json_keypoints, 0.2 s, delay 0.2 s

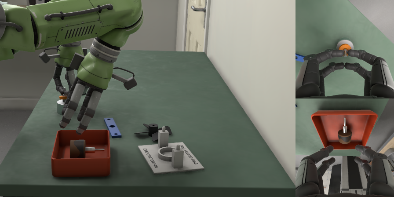R 418 179 950, -40 -7 -91, 17 -99 0, 55, tips 18 -36 146, 18 35 146, -18 35 146, -18 -35 147. L 346 493 895, 0 0 -100, -63 78 0, 7, tips 18 13 129, 18 -10 125, -18 -8 129, -18 7 128. Base. Camera 614 -730 1306, -4 95 -32, 100 5 3
{"right": {"points": [466.2, 187.6, 1059.5, 411.6, 216.1, 949.9, 424.2, 142.1, 950.1], "thumb": [18.2, -35.8, 146.2], "index": [18.4, 35.2, 146.5], "middle": [-18.4, 34.9, 146.3], "ring": [-18.4, -34.9, 146.6]}, "left": {"points": [345.8, 492.5, 1014.6, 337.0, 503.1, 894.6, 354.1, 482.0, 894.6], "thumb": [18.3, 13.1, 129.2], "index": [18.4, -10.1, 125.2], "middle": [-18.4, -7.7, 128.6], "ring": [-18.4, 7.5, 128.5]}, "base": [0.0, 0.0, 0.000]}

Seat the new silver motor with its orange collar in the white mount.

{"right": {"points": [465.9, 187.1, 1059.6, 411.5, 215.5, 950.0, 423.9, 142.0, 950.2], "thumb": [18.2, -36.4, 146.1], "index": [18.4, 35.3, 146.4], "middle": [-18.4, 34.8, 146.3], "ring": [-18.4, -35.0, 146.6]}, "left": {"points": [344.8, 491.8, 1008.6, 333.4, 506.2, 888.7, 356.4, 477.9, 888.6], "thumb": [18.3, 16.6, 129.2], "index": [18.4, -15.6, 128.7], "middle": [-18.4, -15.6, 129.5], "ring": [-18.4, 15.4, 129.9]}, "base": [0.1, 0.1, 0.000]}
